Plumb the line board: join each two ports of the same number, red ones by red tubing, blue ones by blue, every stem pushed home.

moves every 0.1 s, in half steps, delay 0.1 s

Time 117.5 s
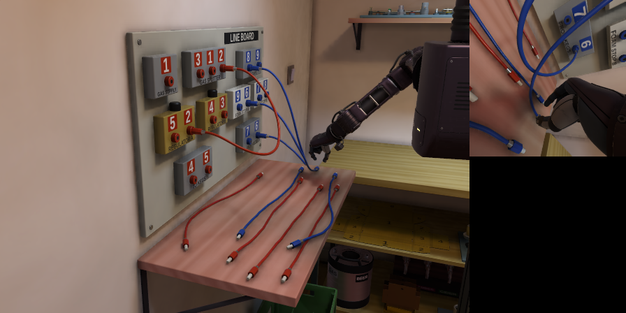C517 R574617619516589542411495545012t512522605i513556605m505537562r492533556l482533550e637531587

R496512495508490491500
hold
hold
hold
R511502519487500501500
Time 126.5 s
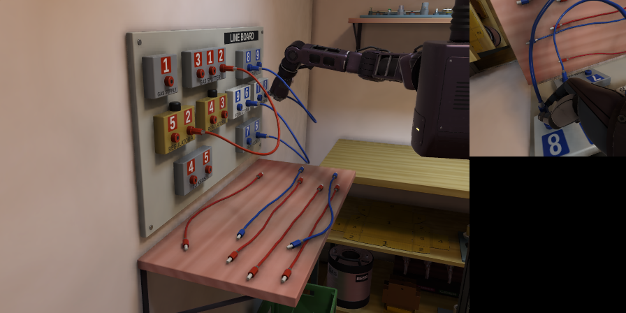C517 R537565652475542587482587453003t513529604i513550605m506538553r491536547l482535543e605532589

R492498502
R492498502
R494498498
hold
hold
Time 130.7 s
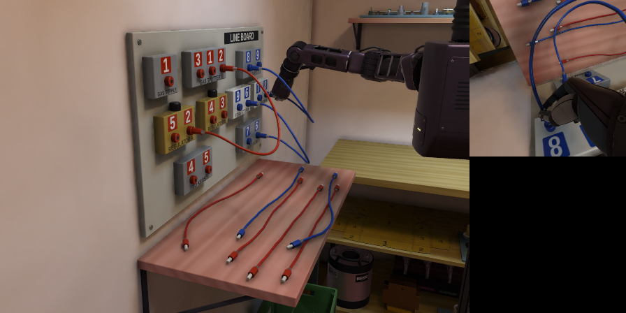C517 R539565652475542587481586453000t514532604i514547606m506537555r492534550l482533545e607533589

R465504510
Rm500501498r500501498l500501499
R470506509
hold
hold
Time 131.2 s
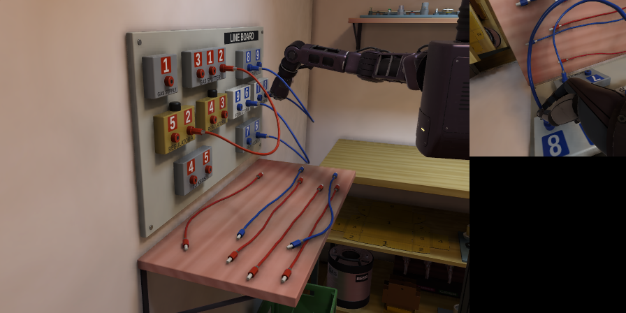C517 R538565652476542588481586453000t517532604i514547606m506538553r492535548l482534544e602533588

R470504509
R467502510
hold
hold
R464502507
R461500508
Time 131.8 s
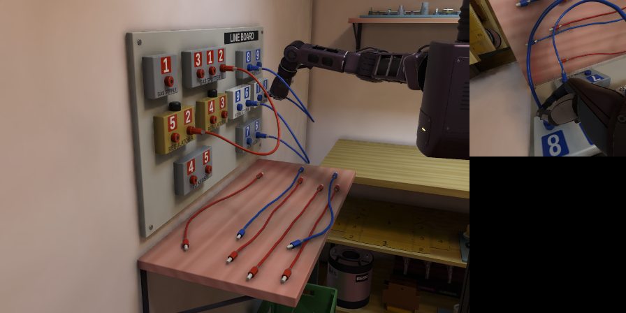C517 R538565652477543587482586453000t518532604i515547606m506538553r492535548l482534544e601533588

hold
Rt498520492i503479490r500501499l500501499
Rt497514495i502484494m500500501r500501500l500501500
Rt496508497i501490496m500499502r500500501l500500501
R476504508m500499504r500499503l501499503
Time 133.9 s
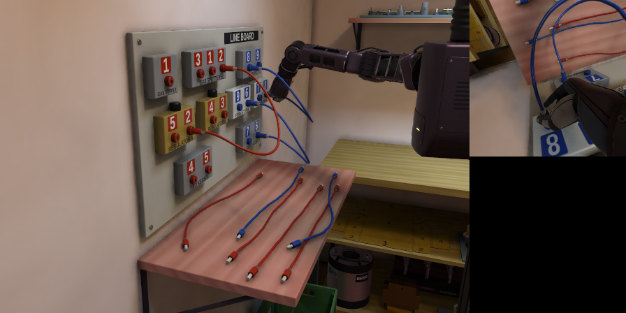C517 R537565652475542587481586453011t512523604i513556605m506537560r492534553l482532549e605533589

R502496494
R502490482
R507484468499504502500r500500501
R527484456493516503500r500499501
R555488450489528505500
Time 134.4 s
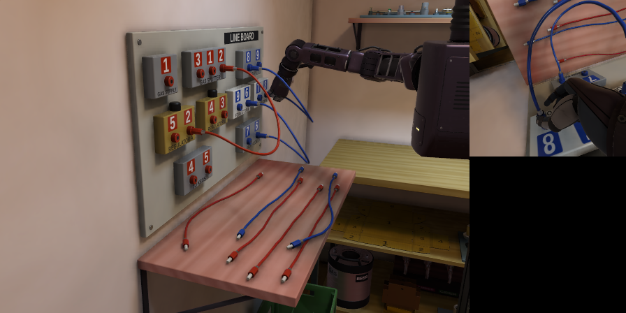C517 R538564649475542587480586453013t512522604i513557606m505537562r492534555l482532550e607532589

R582498456487538508500
R599508463486544510500
R608516468485546512500
R608520471486546514500e594468488
R608524471487548516500
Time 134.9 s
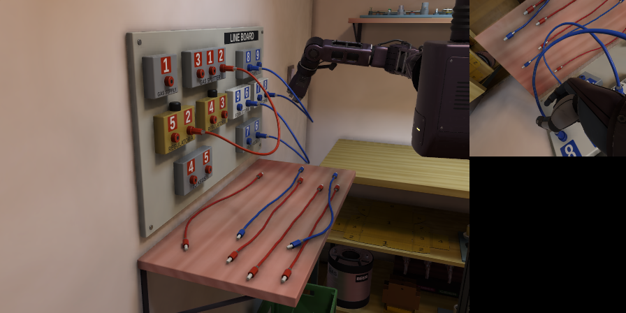C517 R559564639501550587459579455013t512522604i513557606m505537562r492533555l482532550e627527589

R604532470488548518500
R598544469488546518500
R587558467488546521500
R565576464490548522500
R542592466491548525500e524506489
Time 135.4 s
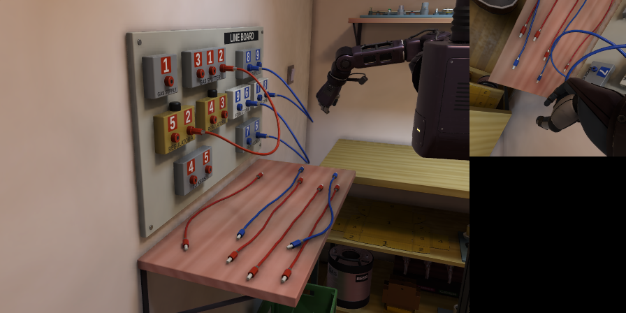C517 R586575631526561575431566471013t512522604i513557606m505537562r492533555l482532550e649518583

R515602474492546526500
R489606488492546531500
R461600508492544533500
R438590524493544536500
R425574537492544538500
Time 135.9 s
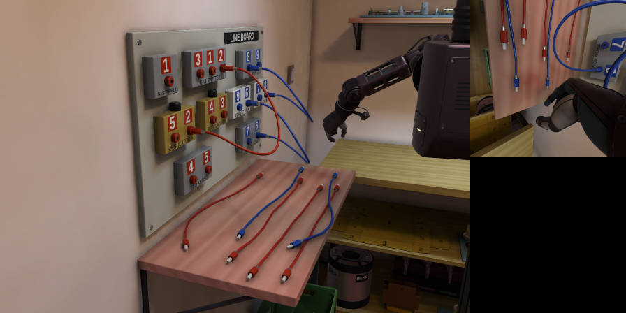C517 R589601626536574557410544500013t512522604i513557606m505537562r492533555l482532550e647523584

R420568545491544542500
R420562545492540545500
R425560541490536544500
R440548532492528538500
R455536525495522530500
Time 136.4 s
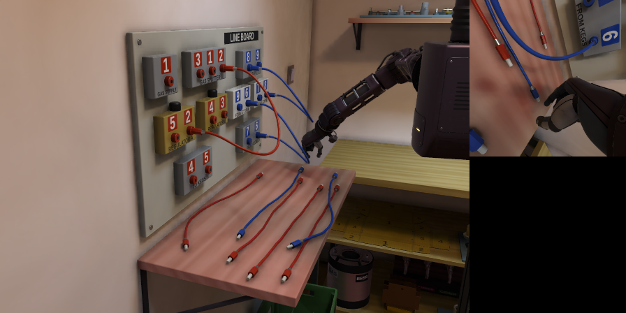C517 R569620636525589538406512532013t512522604i513557606m505537562r492533555l482532550e626533589

R475518512498512518500
hold
hold
hold
R497506493507498497500
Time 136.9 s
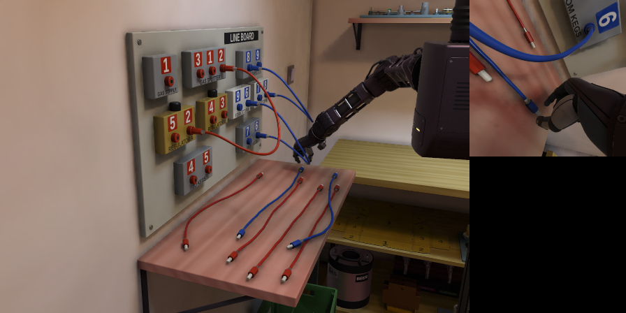C517 R563625640515593534409500541013t512522604i513557606m505537562r492533555l482532550e619538589

R491514489514494493500
R488520485521490490500
R487524487523490491500
R492524490518492495500
R496522492
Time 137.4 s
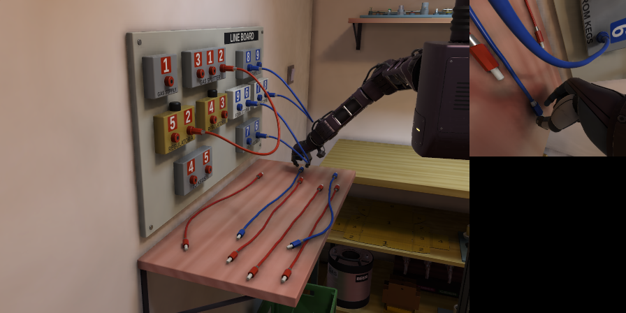C517 R561629638518587546407501536013t512522604i513557606m505537562r492533555l482532550e617541589

R501512496
R499504497501500498500
hold
R499498497
Rt500505500i500495500
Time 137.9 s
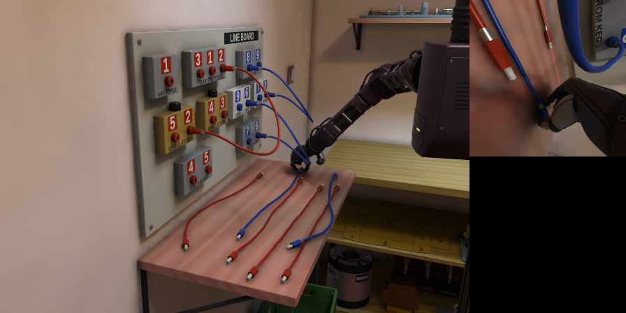C517 R560632637518585550406500534013t512522604i513557606m505537562r492533555l482532550e615544588

hold
Rt500505500i500494500
Rt500505500i500494500
Rt500505500i501494500
Rt501504499i501494498
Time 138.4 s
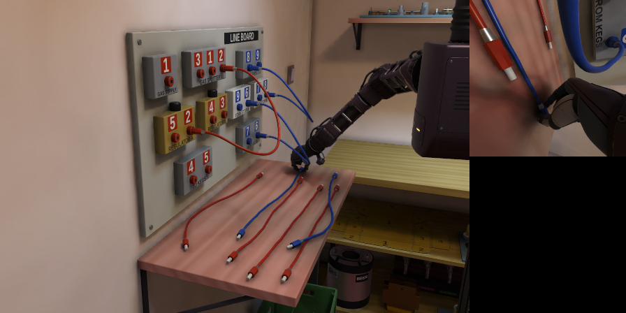C517 R561632637518585550406501534005t512526605i513552606m505537562r492533555l482532550e615544588

Rt502514495i503486494m500500498r500500498l500501498
Rt503522490i504478489m501500497l501500498
Rt503525489i504477489r500500497
Rt503525489i504476489m500500497l501500498
Rm500500497r500500498
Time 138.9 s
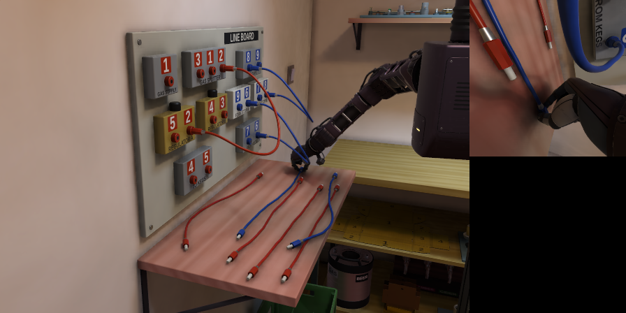C517 R561632637518585550406501534002t513528604i514549605m505537560r492533553l483533548e615544588

Rr500500498l500500498
Ri505476488m500500497r500500498l500500498
R501496498
R513484494500498500500m500500498r500500498l500500498
R531468489499496497500m500500498r500500498
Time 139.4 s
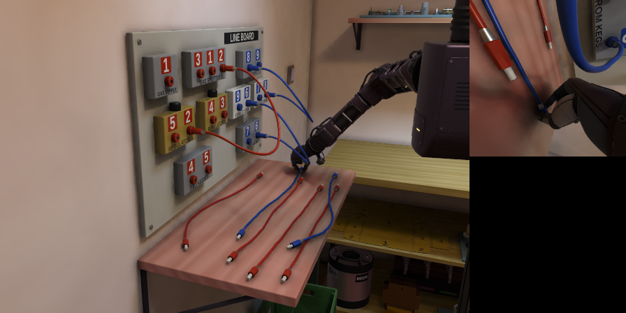C517 R561632637518585550406501534002t513528604i513549605m505537556r492533550l483533545e615544588

R552452479498490492500
R569442469497482486500
R578442458497478483500m500501498r499501499l500501499
R582446449498476482500
R575448434498474482500e581440479
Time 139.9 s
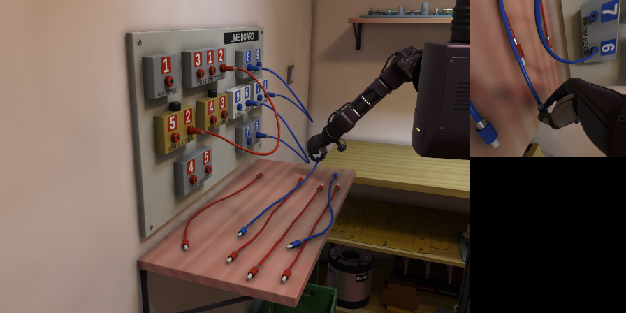C517 R576619630520584551403510521003t513528604i513549605m505538553r492534548l482533544e631531589

R557450421498472482500e574444475
R522450409501470481500e544454481
R490450402503468481500r500501499l500501499
R461454402504466479500
R447458407504466479500
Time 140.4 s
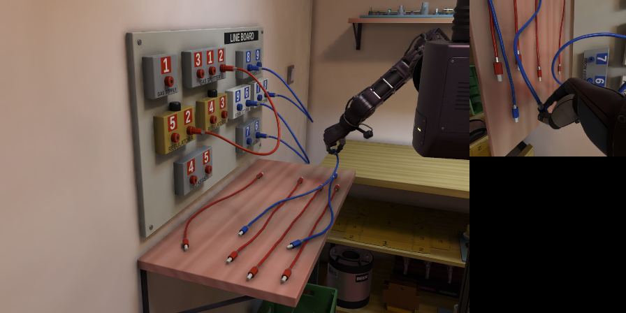C517 R584606609519580557404526496003t513528604i513549605m505538553r491534548l482534543e645518584

R435460409506464480500
R429464415509464479500
R421466424510462478500
R414470438512462479500
R402478464514460478500
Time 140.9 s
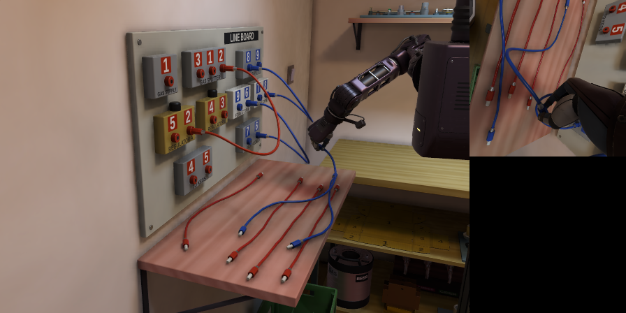C517 R566596588513572568416545469003t513528604i513549605m505538553r492535547l482535543e636522587

R397490496518458476500
R402504531519456474500
R414514558522456474500
R420518570525454473500
R425518570526452472500e433526492
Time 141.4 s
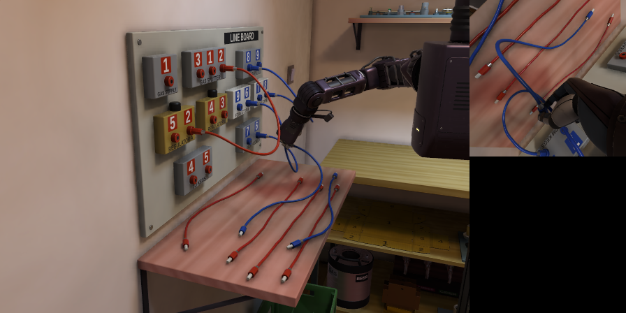C517 R541595594499558581444567451003t513528604i513549605m505538553r492535547l482535543e616538589

R426516564526454472500
R430510555525460476500
R444506537521470483500
R459502526515482488500
R480500513509492494500
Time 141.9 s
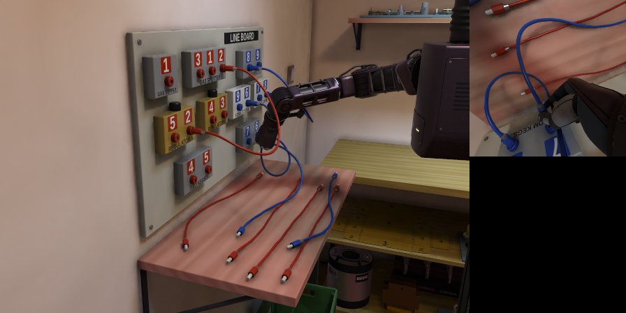C517 R523598608481544588478585453003t513528604i513549605m505538553r492535547l482535543e600545586

R493500503504496498500
R501498498
hold
hold
hold
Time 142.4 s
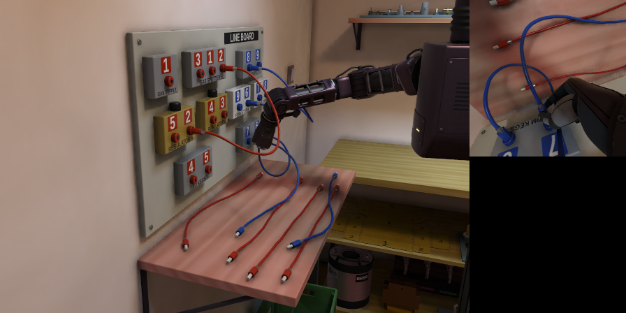C517 R522598609480542588480587454003t513528604i513549605m505538553r492535547l482535543e597545585

hold
R502500497
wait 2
R501498498
hold
R500500500
R496500502
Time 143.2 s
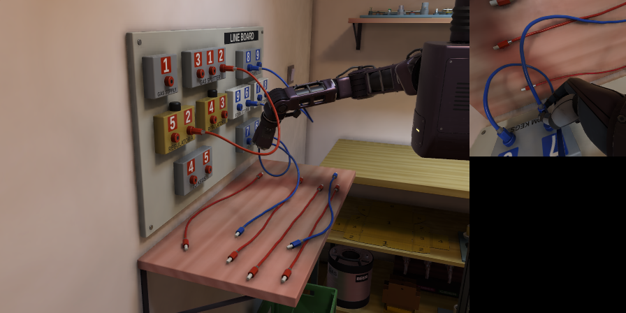C517 R522599609480542588480587454003t513528604i513549605m505538553r492535547l482535543e597545585

R492500504499498497500
R491500503
R491500503
R492498502
R493498500
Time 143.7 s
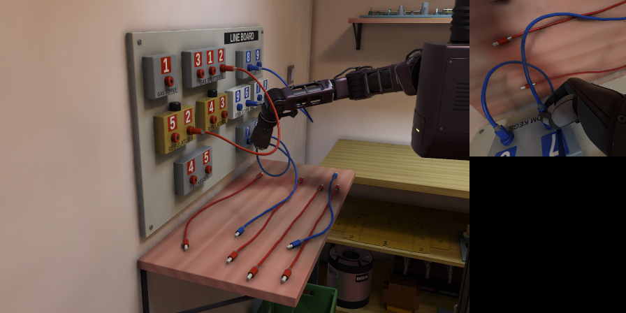C517 R520599611479543588482587454003t513528604i513549605m505538553r492535547l482535543e595546585

hold
hold
R498498499
R494498501499498497500
R491498503497496493500
R485498504496494492500
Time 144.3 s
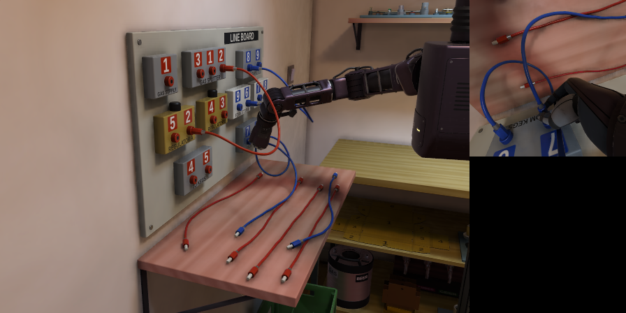C517 R519599611479543588482587454003t513528604i513549605m505538553r492535547l482535543e594546584

R482498505496494492500
hold
hold
hold
R498500499503504507500t500522491i504477490m500500501r500501500l500500501
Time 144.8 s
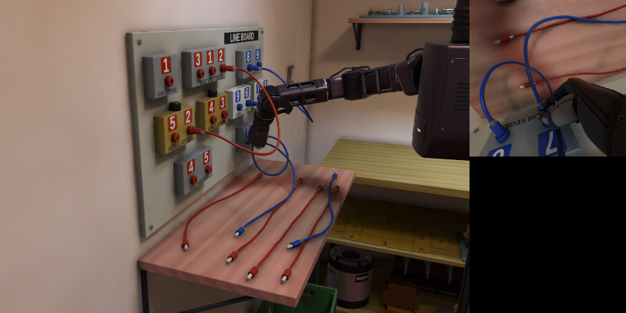C517 R517599612479546586488586451003t515528604i513549605m505538553r492535547l482535543e591546583

R502500497506508513500t499512496i502488495m500498503r500500501l501499502
R502500497505506511500t498501499i500500499m500500505r500499505l501499504
Rt498496500i499504500m500499505r500499507l501498506
R508500496i499504500m500500504r500499506
R516500494t498497500i499503500
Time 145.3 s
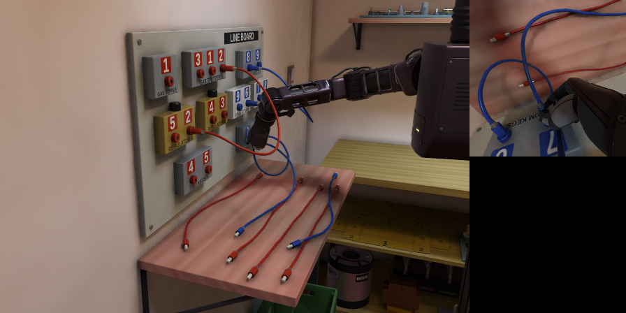C517 R518599612479543588482587454005t514527604i513552605m506537557r492534551l482533546e593546584

R524500492m500500502r500500502
R525500491t500499500m500500502l500500501
R517500492i500499500
Rt500500501i500499500m500500502
Rt501505499i501495499
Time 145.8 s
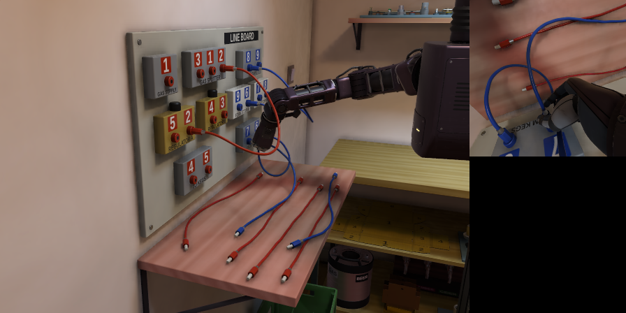C517 R522599610479543588481587454009t512524604i513555605m506537560r492534555l482533550e597546586

Rt500501500i500499500
Ri500501500
Rt500500501i500500501
Rt500503500i501496500
Rt500504500
Rt500505500i501494500
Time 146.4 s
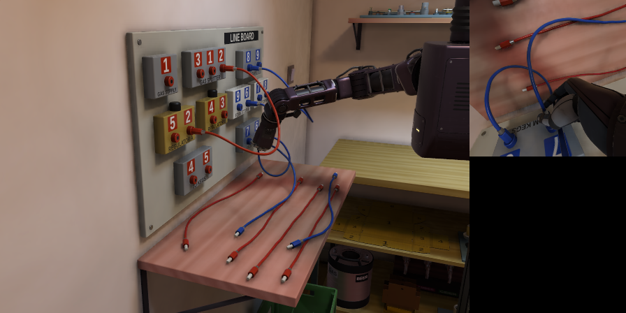C517 R522599610479543588482587453004t513527604i513551606m506537562r492534555l482533550e597546586

Rt500504500i500495500
Rt500504500i500495500
Rt500505500i501494499
Rt500506500i501494499
Rt500507499i501494498
